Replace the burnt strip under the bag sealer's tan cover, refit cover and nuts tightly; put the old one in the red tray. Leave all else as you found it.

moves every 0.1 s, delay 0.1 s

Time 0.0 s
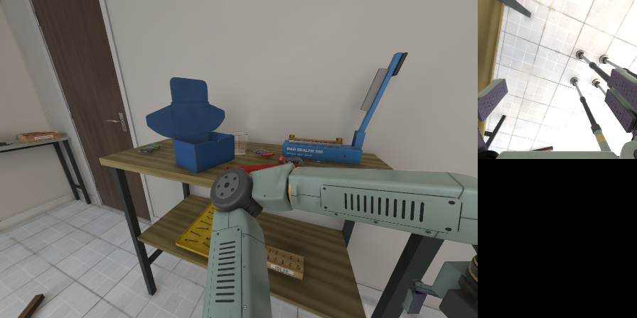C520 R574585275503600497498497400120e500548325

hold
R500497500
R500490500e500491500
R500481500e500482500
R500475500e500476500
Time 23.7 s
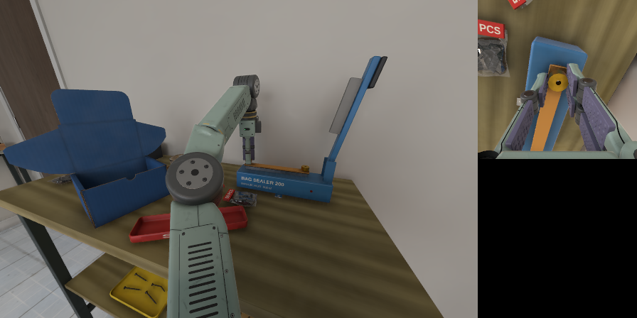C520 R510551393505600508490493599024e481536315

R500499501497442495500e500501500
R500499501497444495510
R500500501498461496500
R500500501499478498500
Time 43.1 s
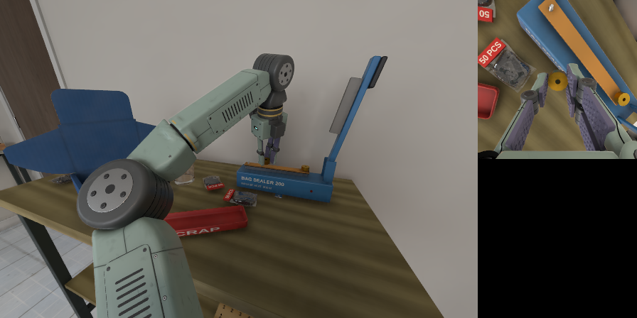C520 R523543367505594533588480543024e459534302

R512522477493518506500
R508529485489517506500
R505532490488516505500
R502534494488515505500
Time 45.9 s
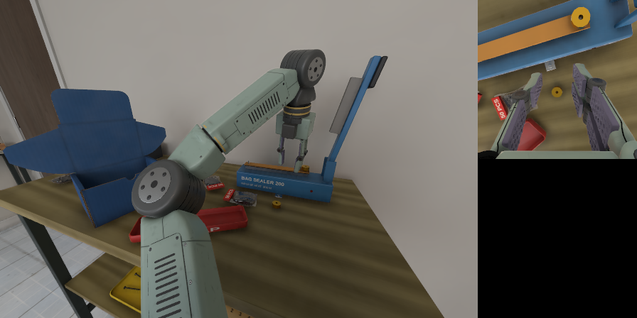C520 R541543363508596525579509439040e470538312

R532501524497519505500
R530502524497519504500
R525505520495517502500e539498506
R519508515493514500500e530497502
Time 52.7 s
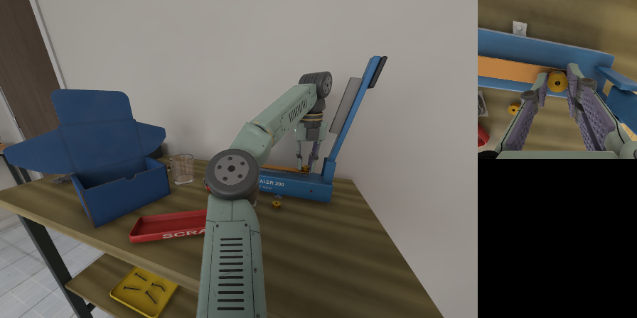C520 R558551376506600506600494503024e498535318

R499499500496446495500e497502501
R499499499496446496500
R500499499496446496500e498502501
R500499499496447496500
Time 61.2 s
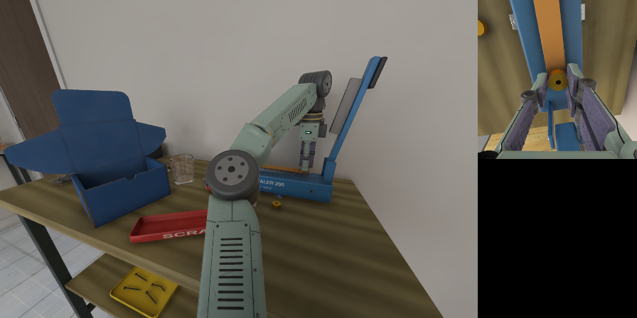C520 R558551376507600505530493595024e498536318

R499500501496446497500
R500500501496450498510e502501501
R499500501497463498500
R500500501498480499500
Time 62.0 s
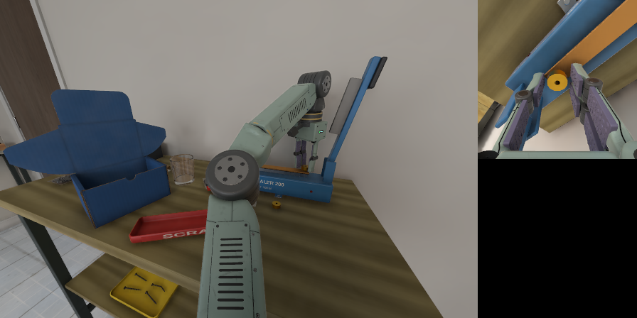C520 R558551376507600505456498590034e498536318

R500500500501521501500
R500500500503543502500
R500500500504554503500
R499500500504554503500
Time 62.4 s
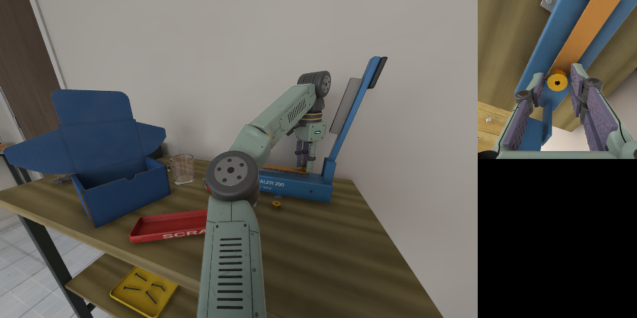C520 R558551376507600505493495600034e498537318

R500500500504553503500
R500500500504554503500e500500499
R500500500504553503500
R499500500504553503500
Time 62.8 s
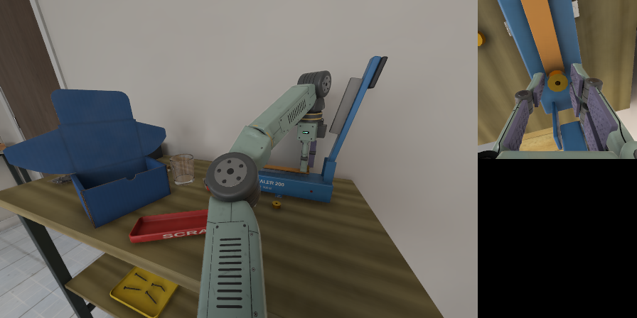C520 R557550376507600505571491570034e499537319

R500500500504554503500e499500500
R500501500504554503500
R500500500504554503500e500498498
R500500500503554503500
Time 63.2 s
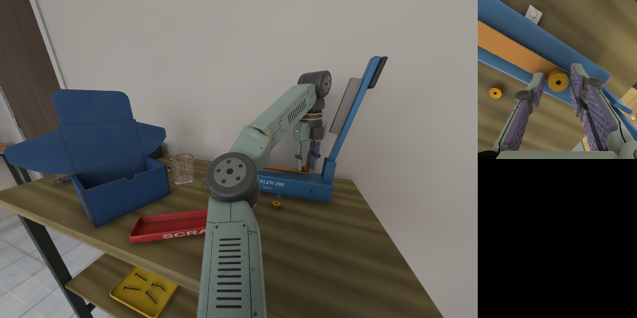C520 R557551376507600505600493501034e498537319

R500500501503553503500
R500500500504555502500e499499501
R500501500504554502500
R500500500504550503482
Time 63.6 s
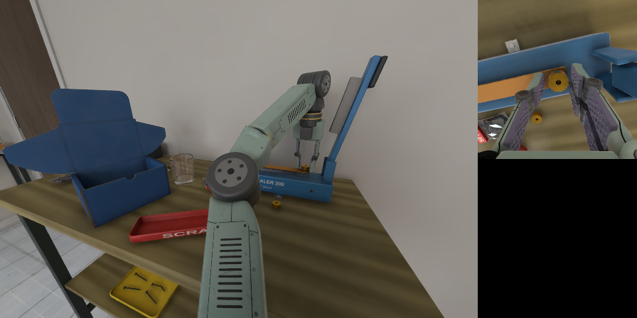C520 R557551376507600505573498432034e498537319

R500500500503536502500e500499500
R501500500501517501500
R500499500499487499500
R499499501497462498500
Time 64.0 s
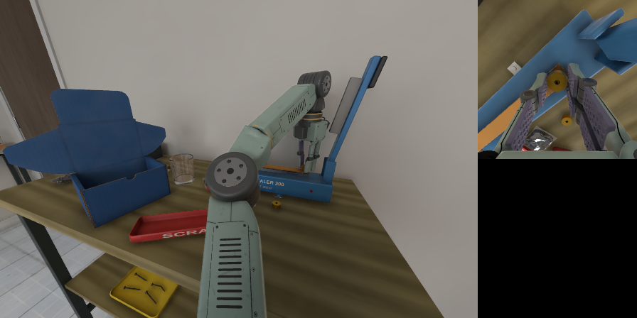C520 R558551376507600505549501413025e499537319

R499499500497449497500
R499499500496445497500
R499499500496445497500e500498499
R499499500496446497500
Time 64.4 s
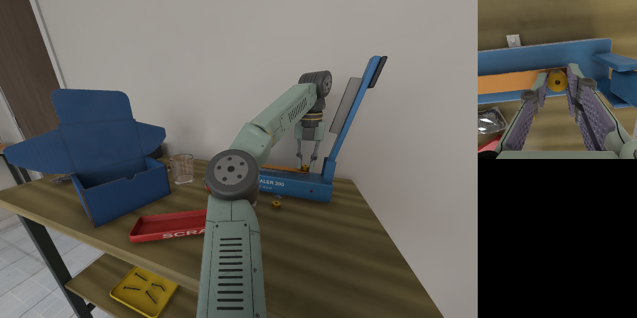C520 R558551376506600506596496473024e498536318

R499499500496445496500e499501501
R499499500496446495500
R499499500496445495500e498502501
R499499500496446496500
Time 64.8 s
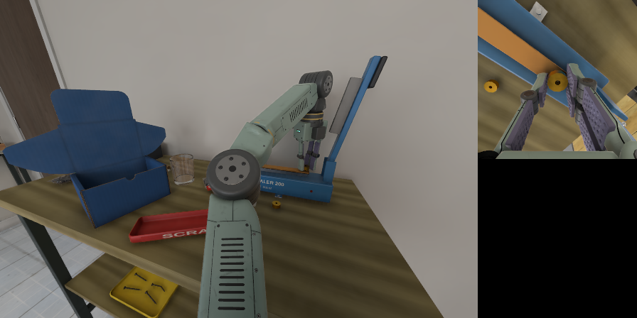C520 R558551376506600505588492547024e499536318

R499499500496445496500e497502500
R499499500497446496500
R499499500497446496500e496501501
R499499500497446496500
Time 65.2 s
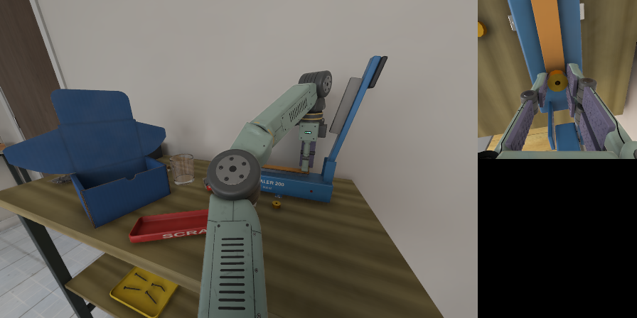C520 R558551376506600505530493595024e499536318

R499499500496445496500e498501501
R499499500496449497510
R499499500497463498500
R500499500499484499500e501502501
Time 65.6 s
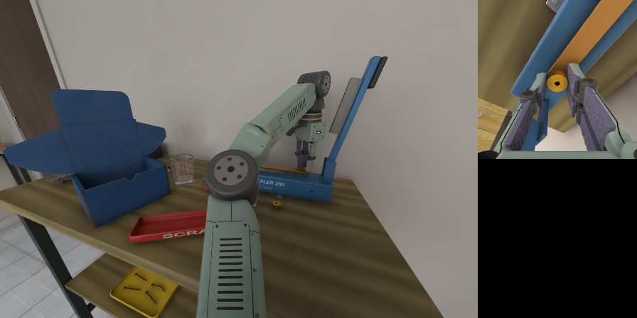C520 R558551376507600505468498595029e498536318

R500500500501513501500
R500501500503538502500
R500500500504551503500
R500500499504553503500
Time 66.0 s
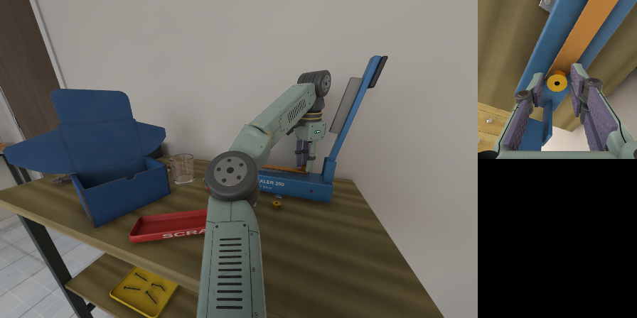C520 R557550376507600505502494600034e498537319

R500500500504554503500e501500500
R500501500503553503500
R500500500504553503500e500498499
R500500500504554503500
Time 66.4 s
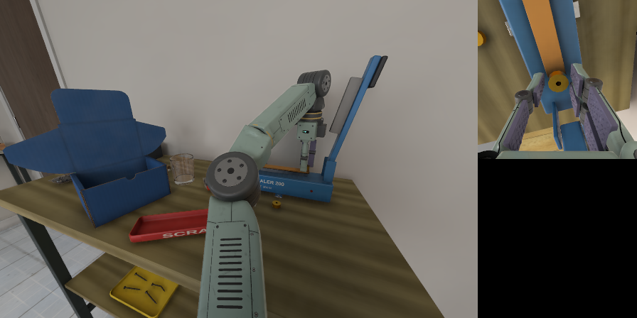C520 R557550376507600505564492576034e499537319

R499500500504553503500
R500500500504554503500e500499500
R501500501504554503500
R500499500504554503500e500498499
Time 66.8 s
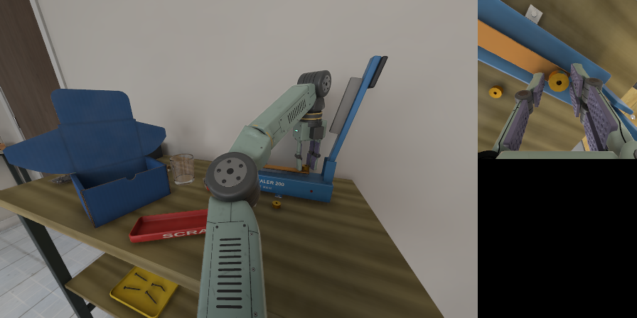C520 R557550376507600505599493511034e499537319

R500500500503553503500
R500500500504554503500e500499499
R500500501504554502500
R500500500504550502482
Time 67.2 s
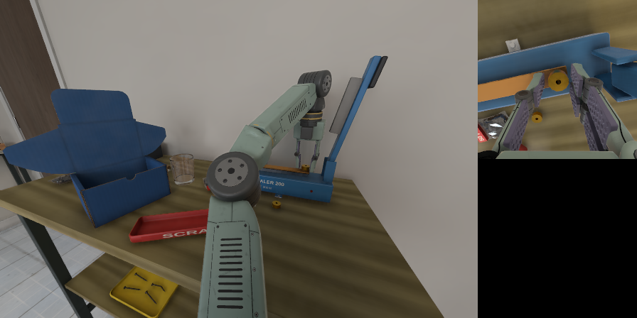C520 R557550376507600505573499432034e499537319

R500500500502537502500e500499500
hold
R500500500499487499500
R499500500498462498500
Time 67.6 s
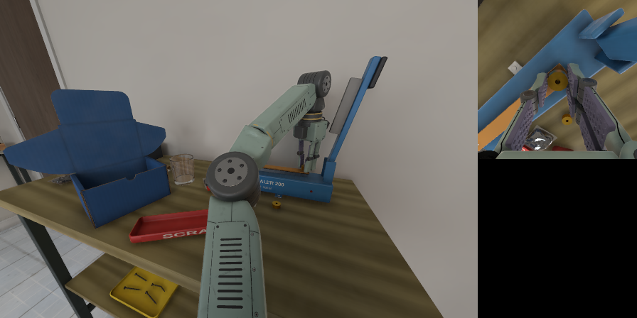C520 R557551376507600505554501416025e498537319

R499500500496448497500
R499500500496445497500
R499500500496447497500e501500500
R499500500496447497500
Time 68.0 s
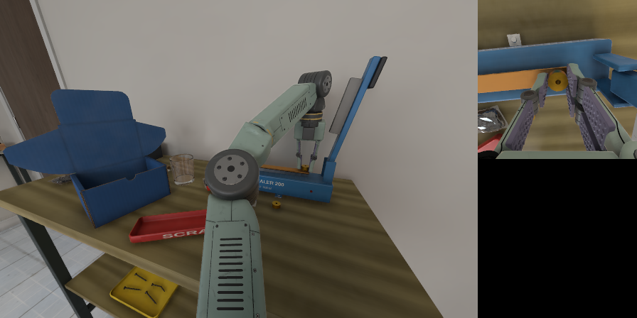C520 R557551376506600506594496465024e498535318

R499500500496446496500e500503502
R499500500496445495500
R499500500496447495500e497501502
R499500500496446496500
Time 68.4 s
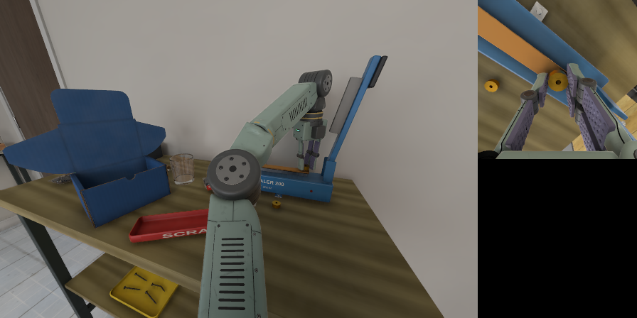C520 R557550376506600505588492548024e499536318

R500500500497445497500e498501501
R499500500497446497500
R499500500496446497500e499501501
R499500500496446496500
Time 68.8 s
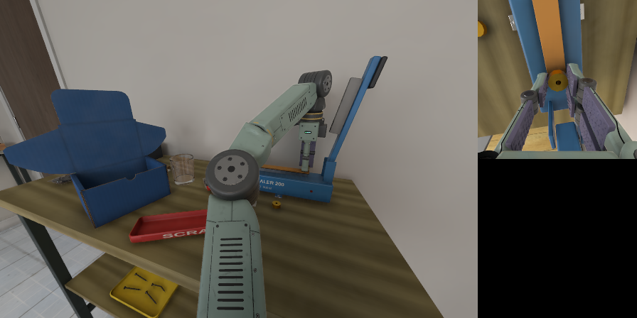C520 R558550376507600505539492592024e498536318

R499499500496446497500e501501501
R499499500496448497510
R499500501497464498500
R500500500498480499500
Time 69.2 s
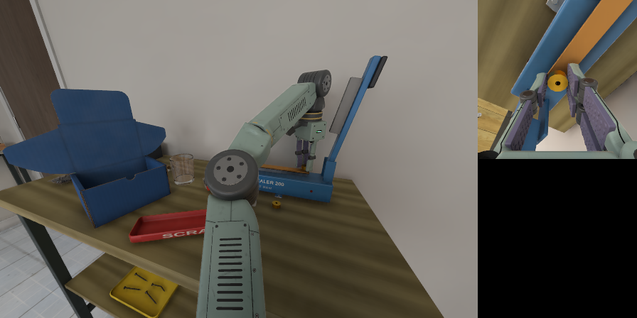C520 R557550376507600506463498593032e498535318

R501500500499492500500
hold
hold
hold
R500500500501522501500
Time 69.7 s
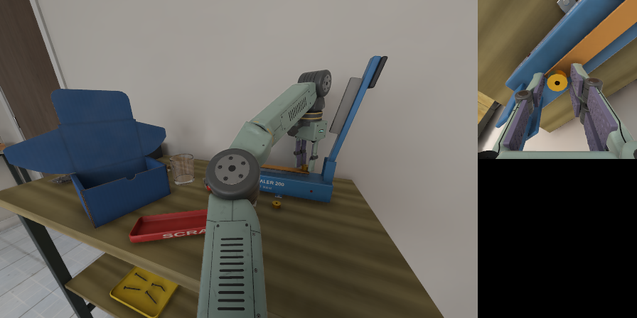C520 R558550376507600505457498590034e499535317

R500500500503543502500
R500501500504552502500
R500501500504554503500
R499500500504553503500
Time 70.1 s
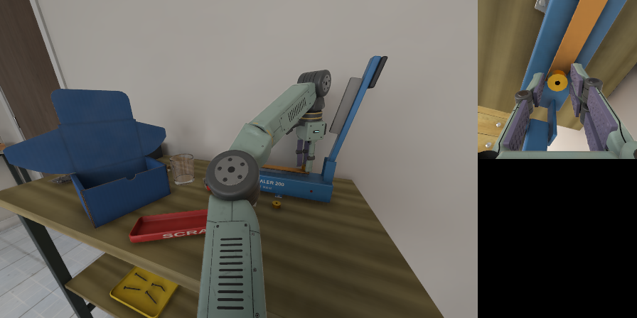C520 R558550376508600505513494599034e499537319

R500500500504553503500e500500500
R500500500504554503500
R500500500504553503500
R500500500504554503500e500499499
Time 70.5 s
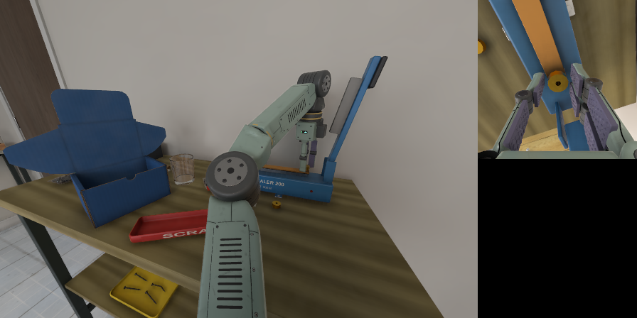C520 R557550376507600505577491563034e499537319

R500500500504554503500
R500500500504553503500e500498499
R500500500503553503500
R500500500503553503500
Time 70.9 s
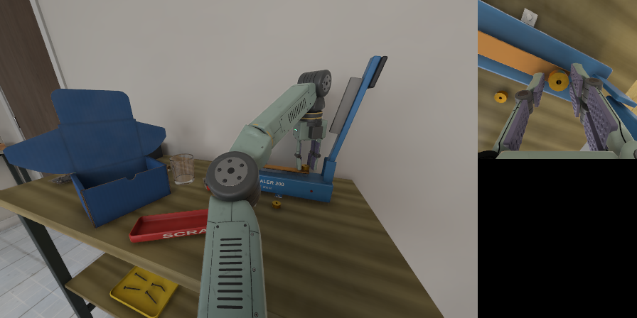C520 R557550376507600505600493501034e499537319

R500500500504553502500e499499500
R500500500504553502500
R500500500504550503482
R500500501502535502500e501499499
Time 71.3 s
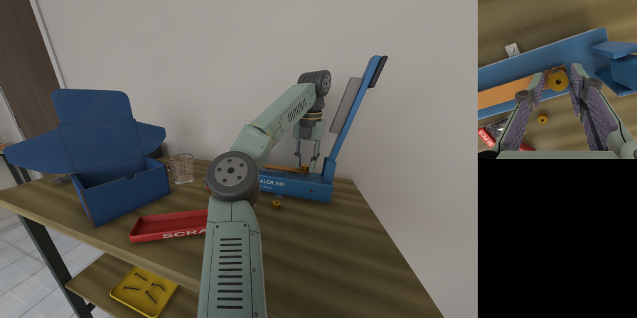C520 R557550376507600505567499426034e499537319

R501501501501517501500
R500500500499487499500
R499500500498462498500
R499500500497449497500
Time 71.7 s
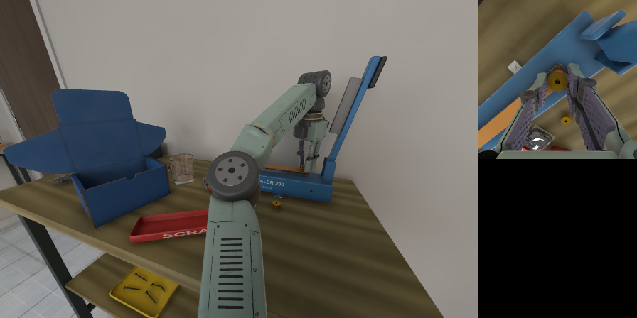C520 R558550376507600505560500420024e499536318

R499499500496446497500e500499499
R499499500496447497500
R499499500495447497500e501501501
R499499500496445496500
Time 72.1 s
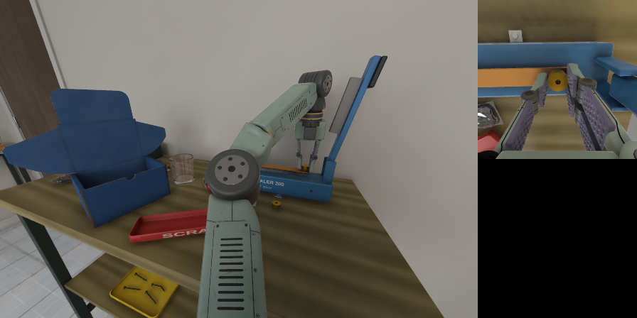C520 R557550376506600506599495484024e499535318

R499499500496446495500e498502501
R499499500496447495500
R499499500496447496500e498502501
R499499500497446496500
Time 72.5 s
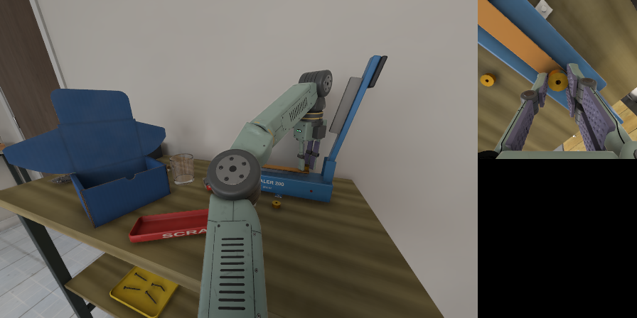C520 R558550376506600505587492548024e499535318

R499499500497447496500e497501501
R499499500497446496500
R499499500496446497500e499501500
R499499500496445497500
